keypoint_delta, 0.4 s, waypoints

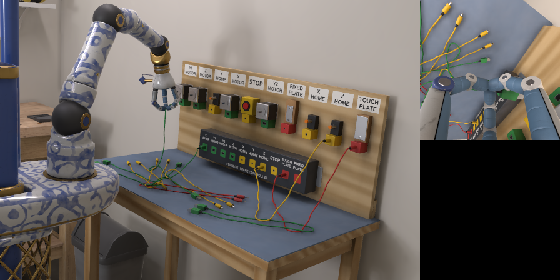R -140 363 2028, 16 98 13, 79 -20 58, 0, tips 0 -10 132, 6 1 132, -7 3 133. Base. Camera 582, 2 23 97, 100 -7 0

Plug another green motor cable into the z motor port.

R523510529503499504496501499t500504497i493499495m506497495 B500500500
